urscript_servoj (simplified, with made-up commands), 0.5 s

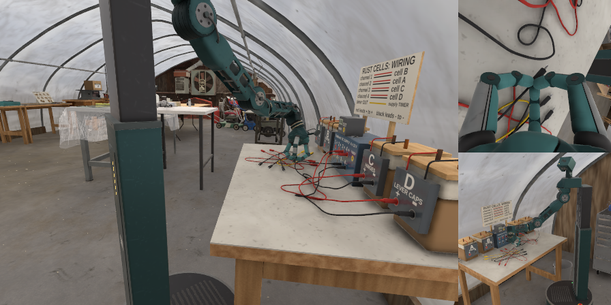R joints -9 43 43 -37 -84 -153, 529 -38 50, -51 -34 -79, -81 50 31, 2, tips 0 -11 136, 6 3 133, -9 5 137. Torso joints 701. Base. Camera -232 -694 327, 52 82 -25, 84 -53 2
servoj([-0.1499, 0.7475, 0.7441, -0.6444, -1.4678, -2.6760])
rq_move(252)
set_thumb([0.000, -0.011, 0.136])
set_index([0.006, 0.003, 0.133])
set_middle([-0.009, 0.005, 0.137])
set_torso([0.701])
set_base([0.000, 0.000, 0.0000])

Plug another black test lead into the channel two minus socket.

servoj([-0.1499, 0.7477, 0.7430, -0.6445, -1.4671, -2.6752])
rq_move(255)
set_thumb([0.000, -0.006, 0.133])
set_index([0.002, 0.001, 0.131])
set_middle([-0.001, 0.000, 0.130])
set_base([0.000, 0.000, 0.0001])
